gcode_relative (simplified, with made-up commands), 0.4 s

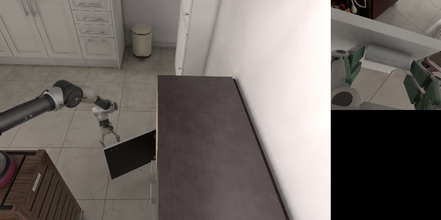R 679 -442 458, -54 -27 -80, -44 90 0, 85. Camera -159 -710 1684, 69 -6 -72, -3 -100 5

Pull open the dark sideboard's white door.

G91 G1 X51.3 Y13.6 Z0.4 A0.6 B-0.9 C-9.6 S112.0
